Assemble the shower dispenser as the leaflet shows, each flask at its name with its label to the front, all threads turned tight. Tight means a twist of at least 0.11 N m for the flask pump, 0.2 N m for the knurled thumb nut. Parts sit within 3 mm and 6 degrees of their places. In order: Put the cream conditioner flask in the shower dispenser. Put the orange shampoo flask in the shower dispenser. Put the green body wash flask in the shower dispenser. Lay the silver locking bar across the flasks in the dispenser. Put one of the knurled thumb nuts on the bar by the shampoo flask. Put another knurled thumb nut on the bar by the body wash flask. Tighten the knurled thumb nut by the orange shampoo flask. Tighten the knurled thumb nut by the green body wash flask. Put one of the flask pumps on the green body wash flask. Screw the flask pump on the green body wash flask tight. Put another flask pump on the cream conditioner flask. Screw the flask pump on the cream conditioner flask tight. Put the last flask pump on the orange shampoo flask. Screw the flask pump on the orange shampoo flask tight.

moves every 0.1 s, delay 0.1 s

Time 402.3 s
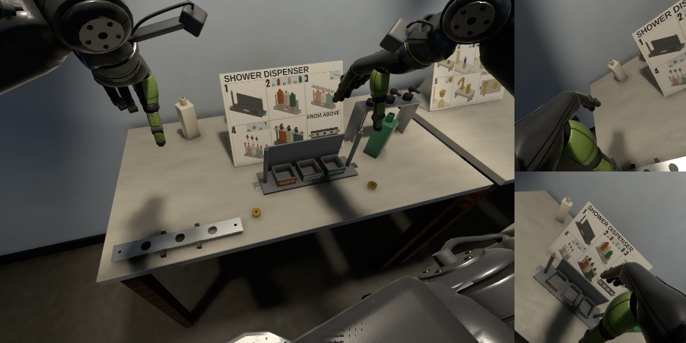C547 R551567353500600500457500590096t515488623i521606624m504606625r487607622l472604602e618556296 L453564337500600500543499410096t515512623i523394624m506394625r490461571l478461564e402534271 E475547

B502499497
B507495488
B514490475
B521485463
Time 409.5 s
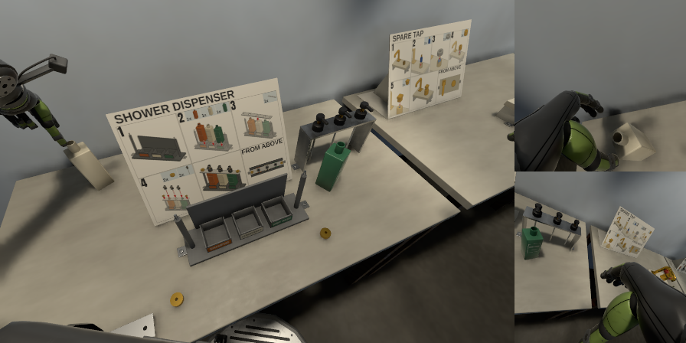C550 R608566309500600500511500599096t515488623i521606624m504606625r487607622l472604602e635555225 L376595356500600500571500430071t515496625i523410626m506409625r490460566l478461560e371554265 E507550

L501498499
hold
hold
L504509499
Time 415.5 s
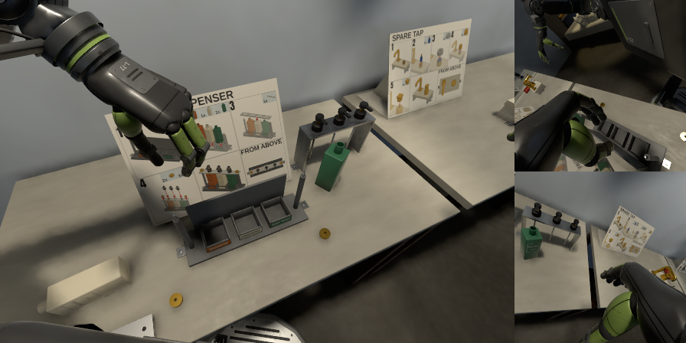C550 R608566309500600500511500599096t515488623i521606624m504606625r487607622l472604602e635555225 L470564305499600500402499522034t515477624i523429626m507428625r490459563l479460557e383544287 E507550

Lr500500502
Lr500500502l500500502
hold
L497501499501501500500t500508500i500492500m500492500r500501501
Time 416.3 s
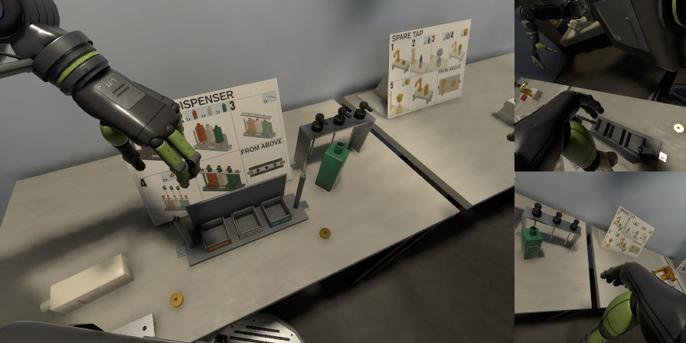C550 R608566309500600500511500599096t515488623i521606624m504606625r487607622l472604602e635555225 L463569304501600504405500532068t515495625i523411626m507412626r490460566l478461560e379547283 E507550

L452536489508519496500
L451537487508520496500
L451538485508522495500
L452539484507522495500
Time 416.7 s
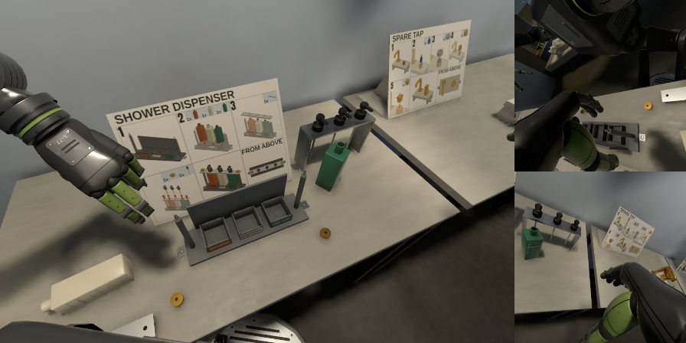C550 R608566309500600500511500599096t515488623i521606624m504606625r487607622l472604602e635555225 L443585300510599514418500558072t515497624i523410626m507410625r490460566l478461560e370554262 E507550

L453540481507521494500
L454539479506521494500e497497458
L455538477505520494500
L457538476504516495500
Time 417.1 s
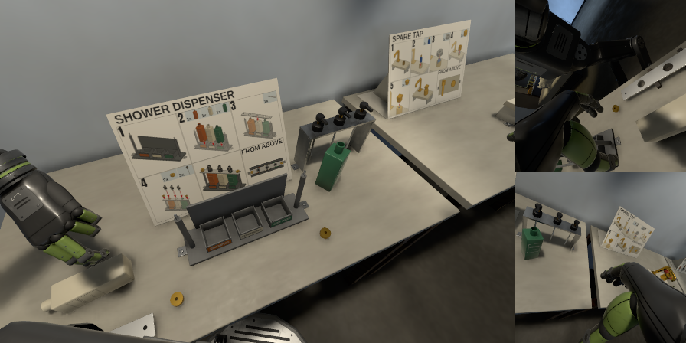C550 R608566309500600500511500599096t515488623i521606624m504606625r487607622l472604602e635555225 L423603291525595518440501580072t515497624i523410626m507410625r490460566l478461560e368552240 E507550

L461535476502508498500
L466530478
L475523483
L483515489
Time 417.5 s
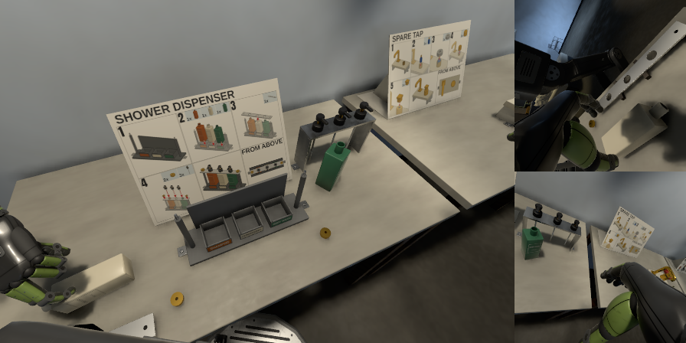C550 R608565309500600501511499599096t515488623i521606624m504606625r487607622l472604602e635555225 L407617280530594517449500586072t515497624i523409626m507410625r490460566l478461560e369550228 E507550

L492507495
hold
hold
L500499501
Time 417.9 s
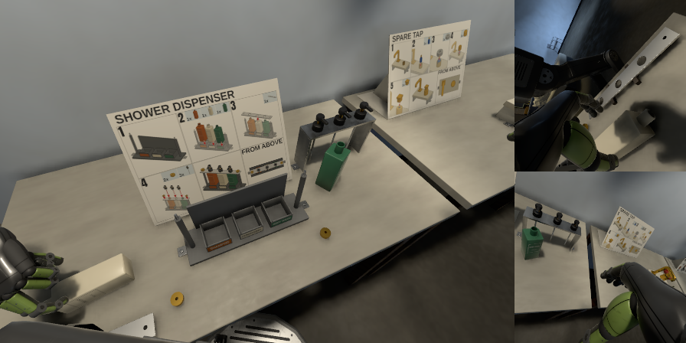C550 R608565309500600501511499599096t515488623i521606624m504606625r487607622l472604602e635555225 L404620278530594517449500586072t515497624i523409626m507410625r490460566l478461560e370549225 E507550

hold
L501502501500501500500
L503509501
L504515501500501500500
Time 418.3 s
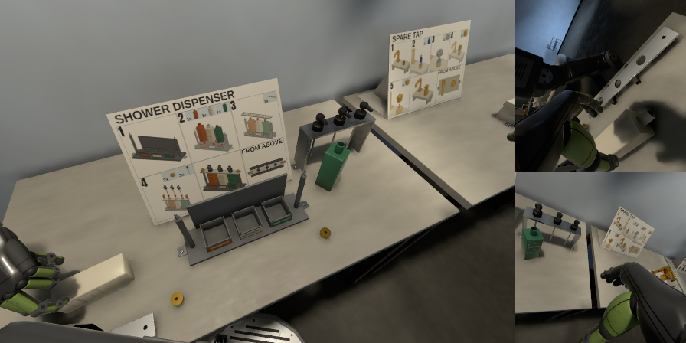C550 R608565309500600501511499599096t515488623i521606624m504606625r487607622l472604602e635555225 L404621278530594517450500587072t515497624i523409626m507410625r490460566l478461560e370549226 E507550

L504519501500501500500
L503519501500501500500
L502518501
L500518500
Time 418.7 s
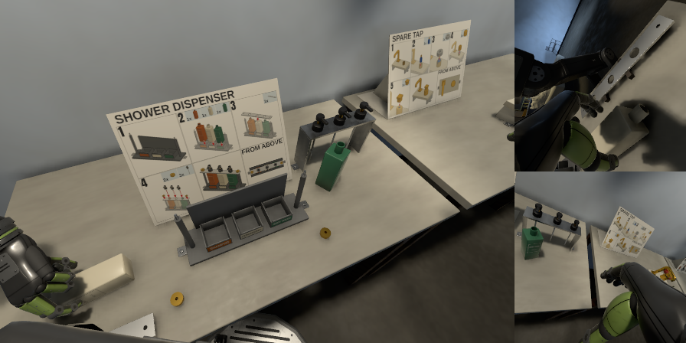C550 R608566309500600501511499599096t515488623i521606624m504606625r487607622l472604602e635555225 L405630279530594517451500587072t515497624i523409626m507410625r490460566l478461560e369550230 E507550

L500517500
L500513500
L500507500
hold
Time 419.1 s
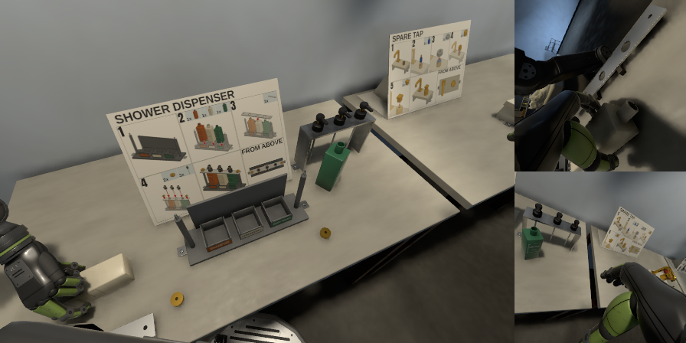C550 R608566309500600500511499599096t515488623i521606624m504606625r487607622l472604602e635555225 L405636279530594517451500587072t515497624i523409626m507410625r490460566l478461560e368550234 E507550

hold
hold
hold
hold
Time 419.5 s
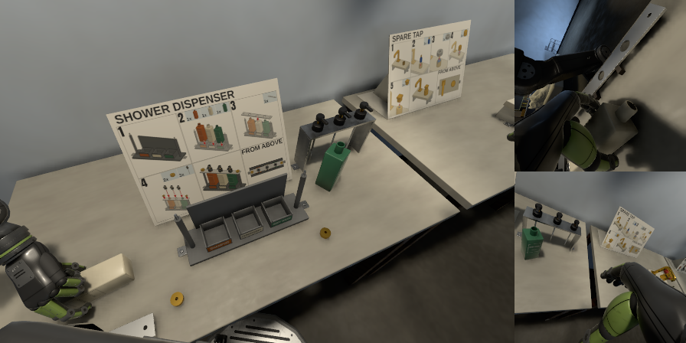C550 R608566309500600501511499599096t515488623i521606624m504606625r487607622l472604602e635555225 L405637279530594517451500587072t515497624i523409626m507410625r490460566l478461560e368551234 E507550

L501499501
hold
hold
hold
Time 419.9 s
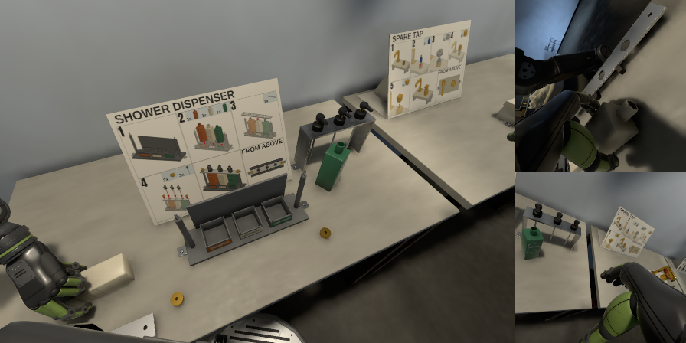C550 R608566309500600500511499599096t515488623i521606624m504606625r487607622l472604602e635555225 L406637279530594517451500587072t515497624i523409626m507410625r490460566l478461560e368551234 E507550

Lt500491500i500508500m500508500
Lt500488500i500511500m500512500
Lt500488500i500511500m500512500
Lt500489500i500512500m500511500
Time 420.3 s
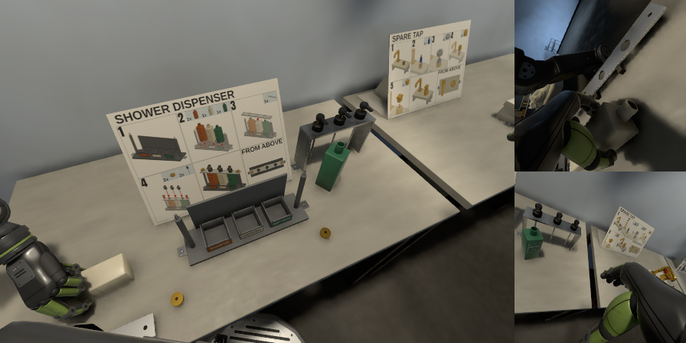C550 R608566309500600500511499599096t515488623i521606624m504606625r487607622l472604602e635555225 L406637279530594517451500587054t515488624i523418626m507420626r490460566l478461560e368551234 E507550

Lt500501500i500505500m500501500
Lt500499500i500501500m500502499
Lt501484498i499505499m499507498r500500498l501499498
Lt502471494i499511498m499513496r500500497
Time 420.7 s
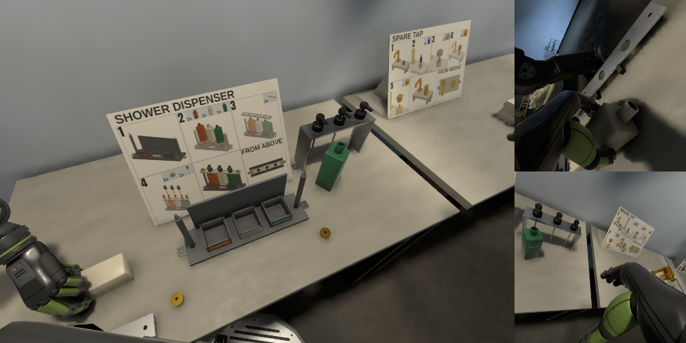C550 R608566309500600500511499599096t515488623i521606624m504606625r487607622l472604602e635555225 L406637279530594517451500587049t515487625i524423626m507423625r490460566l478461560e368551234 E507550

Lt503466491i499515497m499516495r500500497l501500497
Lt503468492r500500497l501500497
Lt503467491i499518496m500519495r500500497
Lt502467491r500500497l500500498
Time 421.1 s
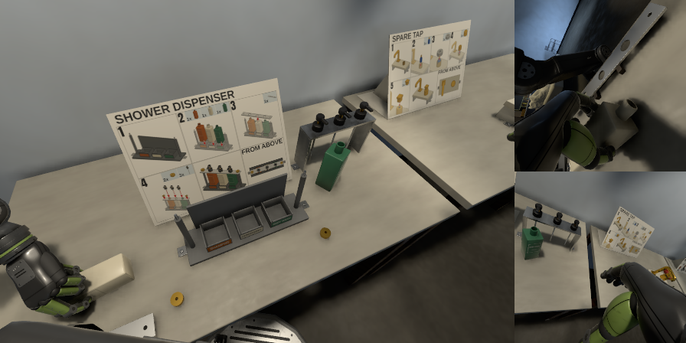C550 R608566309500600500511500599096t515488623i521606624m504606625r487607622l472604602e635555225 L406637279530594517451500587046t515484624i524423626m506423625r490460562l479461556e368551234 E507550

Lt502468492i499517497m499517495r500500497l500500498
L500496500t502471493i498515497m499516495l500500498
L500487500498498501500t502472494i498514498m499515496r500499497l500499498e500502492
L502479501495495504500t502474494i499513498m500514496l500499498
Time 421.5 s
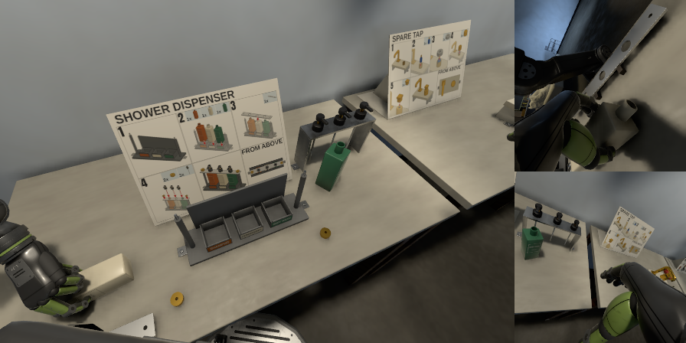C550 R608566309500600500511500599096t515488623i521606624m504606625r487607622l472604602e635555225 L405635279530594516451500587046t515485625i524423625m506424626r490460559l479460554e368551234 E507550

L505480503491489508500t501475494
L507484503487484511500t501475495r499499499l500499499
L508487505485482511500l500499499
L507489505485482511500
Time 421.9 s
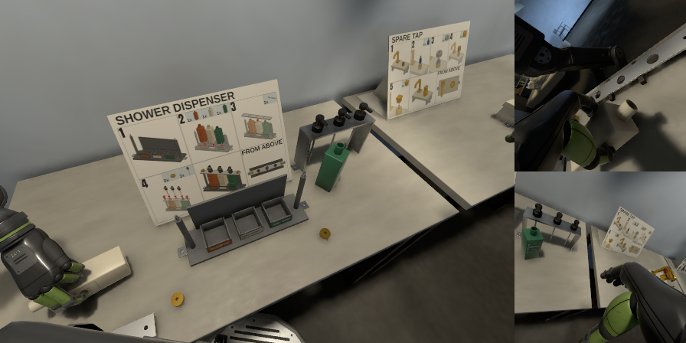C550 R608566309500600501511499599096t515488623i521606624m504606625r487607622l472604602e635556226 L407628279515599506435506576046t515485624i524424626m507424626r490459557l478459552e368552233 E507550

L507490505485482512500t502474494r500498499
L507491504485483512500
L507491504484482511500
L506491505484482510500t502472494i498513497m499514496
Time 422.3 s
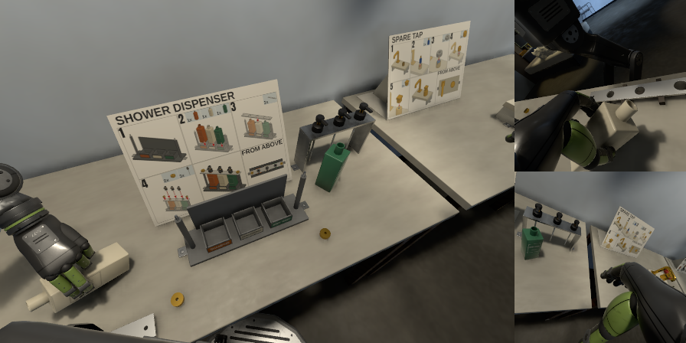C550 R608566309500600500511500599096t515488623i521606624m504606625r487607622l472604602e635556226 L409625281499599484416508554046t515485624i524424626m507424626r490457556l478458551e368553240 E507550

L506492505483482509500
L506492505482482507500
L505493505482482505500
L504493505482482504500t502471493i499514497
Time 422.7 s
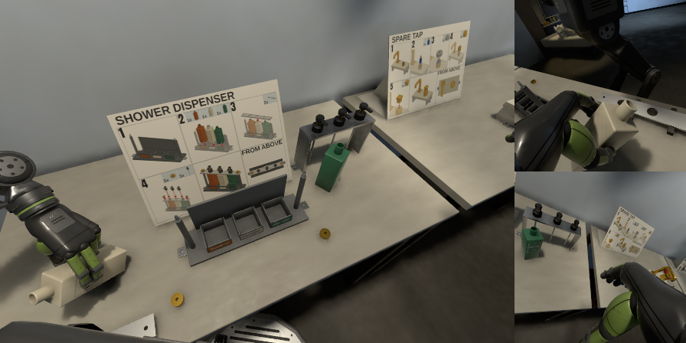C550 R608566309500600500511500599096t515488623i521606624m504606625r487607622l472604602e635556225 L412621282495590458404508527046t515485624i523424625m507424626r490457556l478459551e368554246 E507550

L504494505481483503500
L504494505481483501500
L504495504481482500500
L503496504481482499500
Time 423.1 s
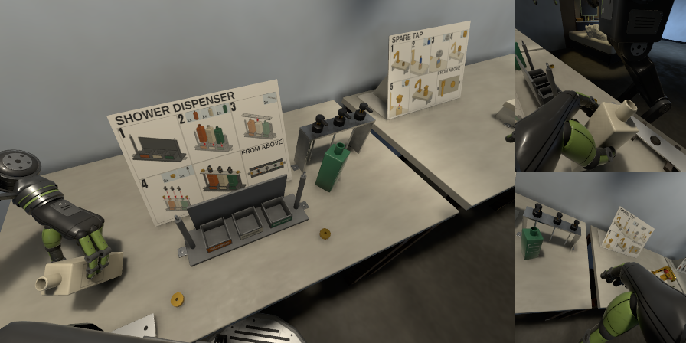C550 R608566309500600500511500599096t515488623i521606624m504606625r487607622l472604602e635556225 L414618283508575434400508498046t515485624i524424625m507424626r490457556l478459551e368556252 E507550

L503496503481483498500
L502496503481483498500
L502496503481482498500
L503496502482483498500
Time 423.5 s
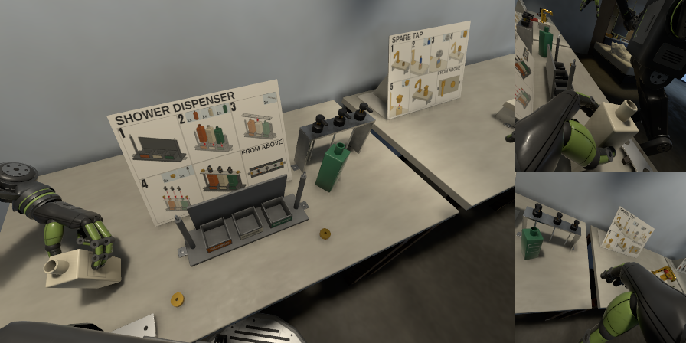C550 R608566309500600500511500599096t515488623i521606624m504606625r487607622l472604602e635556225 L416616284530552420405506469046t515485624i524424625m507424626r490457556l478459551e369557254 E507550

L503497501485486498500
L502498501490490499500
L501498500495495500500
hold
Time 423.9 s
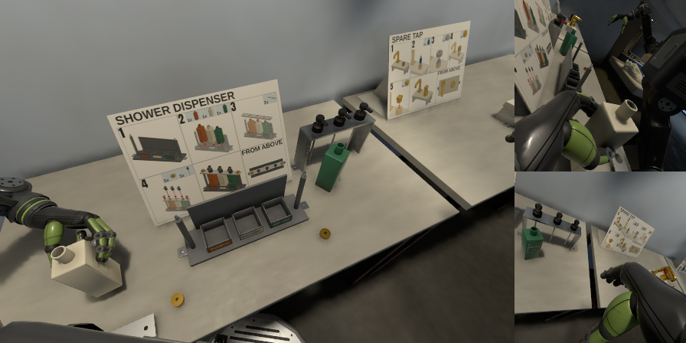C550 R608566309500600500511500599096t515488623i521606624m504606625r487607622l472604602e635556225 L418614285546535418413500451046t515485624i524424625m507424626r490457556l478459551e369558253 E507550

hold
L500505500
L500511500501500500500
L500512499
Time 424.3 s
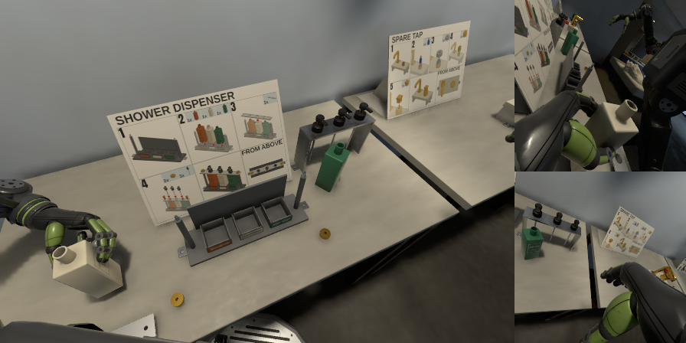C550 R608566309500600500511500599096t515488623i521606624m504606625r487607622l472604602e635556226 L418616285546535418413500451046t515485624i524424625m507424626r490457556l478459551e369558254 E507550

L500511499501500499500
L500506500
hold
hold
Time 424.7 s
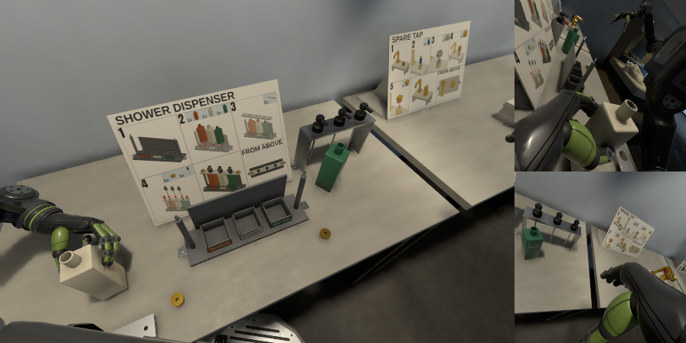C550 R608566309500600500511500599096t515488623i521606624m504606625r487607622l472604602e635556225 L418619285547535419413502451046t515485624i524424625m507424626r490457556l478459551e369559256 E507550

hold
L500501500
L500503500
L501504499
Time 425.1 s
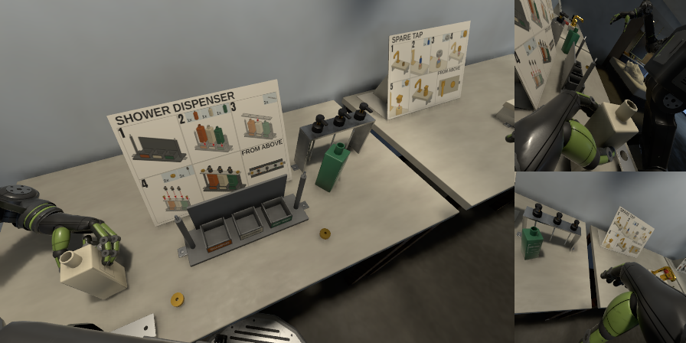C550 R608566309500600500511500599096t515488623i521606624m504606625r487607622l472604602e635556225 L418620285547535419413502451046t515485624i524424625m507424626r490457556l478459551e369559256 E507550

L501505499
L500505500t503472494i499514498m499515496
L500505500500500501500
L500505499
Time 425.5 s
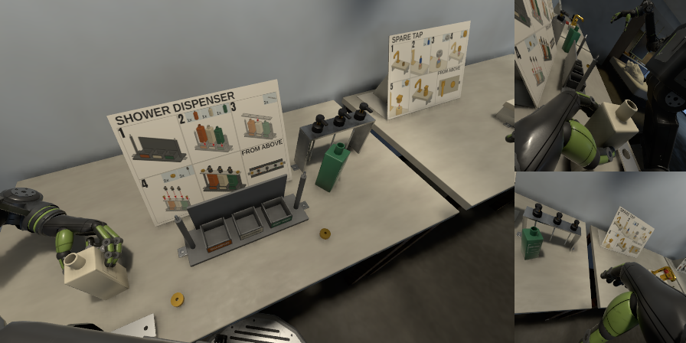C550 R608566309500600500511500599096t515488623i521606624m504606625r487607622l472604602e635556225 L418622285547535419413502451046t515485624i524424625m506424626r490457556l478459551e369560257 E507550

L500499500500500500500
hold
L500499499
hold
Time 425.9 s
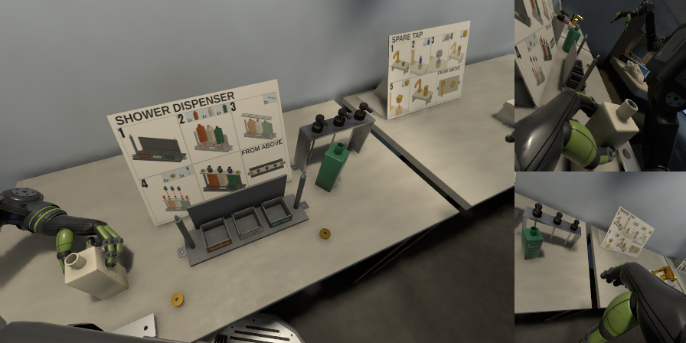C550 R608566309500600500511500599096t515488623i521606624m504606625r487607622l472604602e635556225 L418622285547535419413502451046t516485624i524424626m506424626r490457556l478459551e369560258 E507550

hold
hold
Lt501478496i499511498m500511497
Lt500491499i499504499m500504499
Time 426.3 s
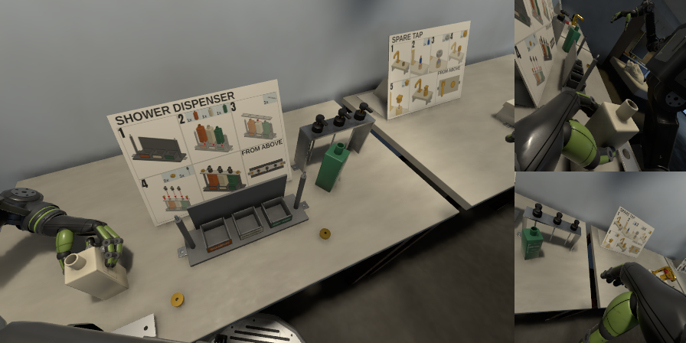C550 R608566309500600500511500599096t515488623i521606624m504606625r487607622l472604602e635556225 L418622285547535419413502451046t516485624i524424626m506424626r490457556l478459551e369560257 E507550

Lt500501500i500499500m500499500
Lt500503500i500497500m500497500
Lt500504500i500495500m500495500
Lt500513500i500486500m500486500r500500503l500501503
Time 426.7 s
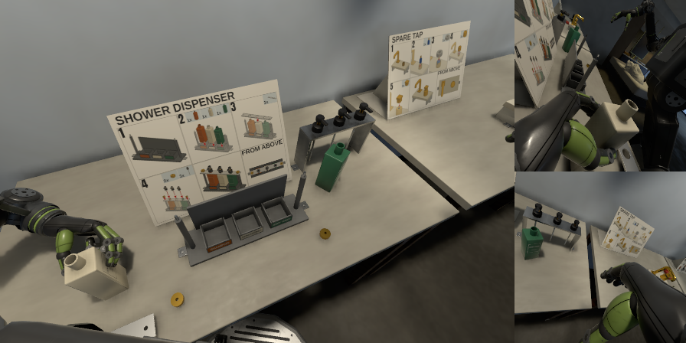C550 R608566309500600500511500599096t515488623i521606624m504606625r487607622l472604602e635556225 L418622285547535419413501451051t516488625i524421626m507421626r490457556l478459551e369560257 E507550

Lt500510500i500489500m500488500r500501504
Lt499506500m500493500r500502507l501503504
Lt499500500r500501504l501501504
Lr500500503l501501504
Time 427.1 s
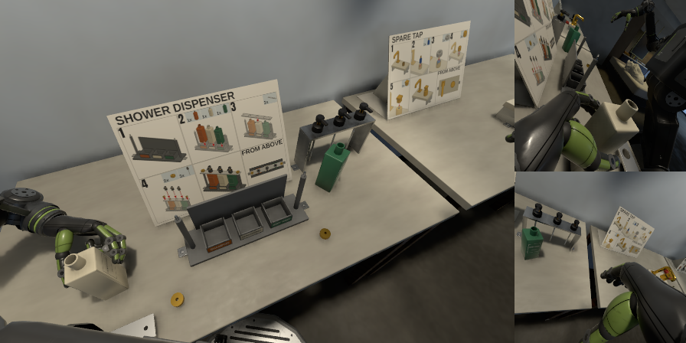C550 R608566309500600500511500599096t515488623i521606624m504606625r487607622l472604602e635556225 L418622285547535419413501451073t515498625i524410626m507409626r490459562l479461555e369560257 E507550

Lr500500502
Lr500500502l500500502
hold
L500499500501500501500r500501501l500500501
